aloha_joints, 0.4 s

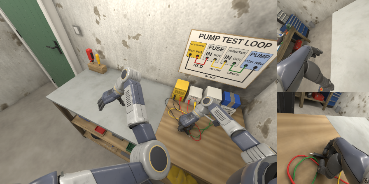R joints 63 53 -83 58 90 -91 -102, 410 -327 -2, -14 -2 -99, -13 99 -1, 8, tips 17 30 106, 18 63 108, 6 44 74, -10 40 66, -22 39 60. L joints -62 68 68 76 81 97 -104, 499 113 196, 1 -1 -100, -3 -100 1, 96, tips 15 12 123, 21 -106 124, 4 -106 125, -13 -107 122, -28 -104 102. Torso joints 673. Base. Camera 114 -8 686, 70 -4 -72, -6 -100 0
[-1.090, 1.182, 1.186, 1.324, 1.419, 1.689, -1.812, 1.00, 0.015, 0.012, 0.123, 0.021, -0.106, 0.124, 0.004, -0.106, 0.125, -0.013, -0.107, 0.122, -0.028, -0.104, 0.102, 1.099, 0.931, -1.451, 1.012, 1.562, -1.593, -1.774, 0.08, 0.017, 0.030, 0.106, 0.018, 0.063, 0.108, 0.006, 0.044, 0.074, -0.010, 0.040, 0.066, -0.022, 0.039, 0.060, 0.673, 0.000, 0.000, 0.000]

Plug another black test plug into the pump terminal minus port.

[-1.091, 1.182, 1.186, 1.324, 1.419, 1.690, -1.812, 1.00, 0.015, 0.012, 0.123, 0.021, -0.106, 0.124, 0.004, -0.106, 0.125, -0.013, -0.107, 0.122, -0.028, -0.104, 0.102, 1.137, 0.920, -1.462, 1.038, 1.550, -1.600, -1.778, 0.10, 0.018, 0.029, 0.107, 0.018, 0.064, 0.108, 0.006, 0.044, 0.075, -0.010, 0.040, 0.067, -0.021, 0.039, 0.060, 0.673, 0.000, 0.000, 0.000]
